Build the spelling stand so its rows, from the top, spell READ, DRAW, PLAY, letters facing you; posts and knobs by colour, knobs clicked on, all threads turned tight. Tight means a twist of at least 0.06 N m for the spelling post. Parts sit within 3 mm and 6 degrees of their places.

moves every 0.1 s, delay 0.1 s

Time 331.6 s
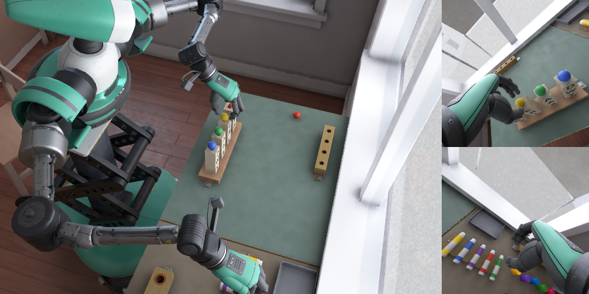C551 R513741343500600500595500469041t516519624i524575625m506575625r490541566l479539559e407707363 L507750483501600500405500531031t515476624i524430625m506431625r490460566l479461559e494710575

L500507501t500498500i500503500m500502500
L500505500t500495500i500505500m500504500
hold
Lt500496500i500505500m500504500
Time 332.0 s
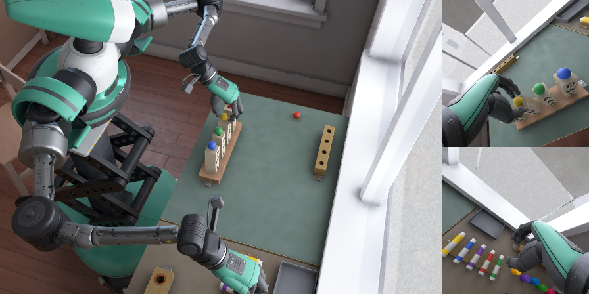C551 R513741343500600500595500469041t516519624i524575625m506575625r490541566l479539559e407707363 L507752483501600500405501531025t515474624i524435625m506434625r490460566l479461559e494711575

L500500500t500501500i500505500m500504500
Li500505500m500504500
Li500505500m500504500
Li500505500m500504500
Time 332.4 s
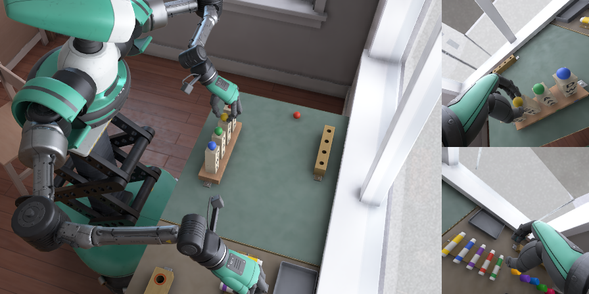C551 R513741343500600500595500469041t516519624i524575625m506575625r490541566l479539559e407707363 L507752483501600500405501531021t515475624i524439626m506438625r490460566l479461559e494711575

Lt500499500i500501500m500499500
Lt501494499i499502499m500501499
L499498501t501489498i499504498m500503498r500500497l500500498
Li499505498m500504498
L500497500t501493499r500500497l501500497
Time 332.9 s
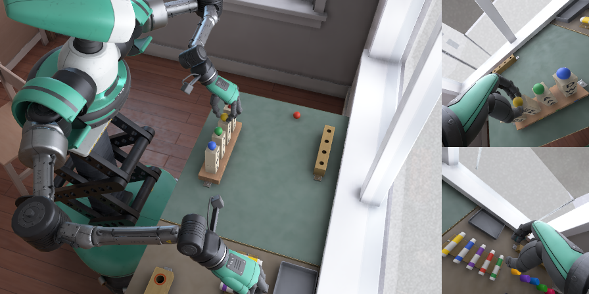C551 R513741343500600500595500469041t516519624i524575625m506575625r490541566l479539559e407707363 L507752483500600500405500531018t515473624i524440626m506439625r490460564l479461558e494711575

Lt501492498r500500497
L500497500t501491498i499506498m500504499r500500497l501500498
Lt501489497m500505498r500500497l500500498
Lr500500497l500500498
